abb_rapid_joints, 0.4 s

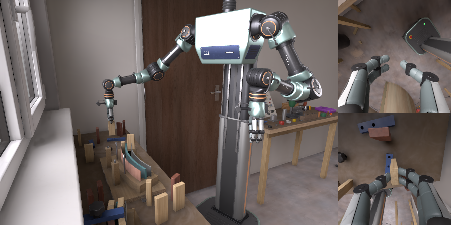R joints 17 41 55 39 -81 93, 449 -586 932, 0 0 -100, -43 -90 0, 11, tips 0 -15 145, 12 14 147, -12 14 147. L joints -19 27 131 27 -108 60, 305 297 1018, 0 0 -100, -75 -66 0, 23, tips 0 21 145, 12 -19 146, -12 -19 146. Torso joints 911. Base. Camera 1084 635 1320, -67 -70 -25, -72 69 -1
T_ROB_R: MoveAbsJ [17.5,41.4,55.4,39.4,-80.9,92.9], vmax, fine, tool0;
T_ROB_R: g_MoveTo 11.3;
T_ROB_R: Set_thumb [0.0,-14.9,144.9];
T_ROB_R: Set_index [11.5,13.5,146.6];
T_ROB_R: Set_middle [-11.5,13.6,146.6];
T_ROB_L: MoveAbsJ [-18.7,26.8,130.8,27.0,-108.1,59.5], vmax, fine, tool0;
T_ROB_L: g_MoveTo 23.3;
T_ROB_L: Set_thumb [0.0,21.0,145.2];
T_ROB_L: Set_index [11.5,-19.5,146.4];
T_ROB_L: Set_middle [-11.5,-19.5,146.4];
Set_torso [911.4];
Set_base [0.0,0.0,0.0];

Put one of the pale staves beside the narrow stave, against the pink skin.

T_ROB_R: MoveAbsJ [17.7,31.9,74.0,29.6,-94.1,80.1], vmax, fine, tool0;
T_ROB_R: g_MoveTo 0.0;
T_ROB_R: Set_thumb [0.0,1.4,137.5];
T_ROB_R: Set_index [11.5,0.9,141.8];
T_ROB_R: Set_middle [-11.5,1.0,142.0];
T_ROB_L: g_MoveTo 24.2;
T_ROB_L: Set_thumb [0.0,21.8,145.2];
T_ROB_L: Set_index [11.5,-19.4,146.3];
T_ROB_L: Set_middle [-11.5,-19.4,146.3];
Set_base [0.1,-0.2,0.0];
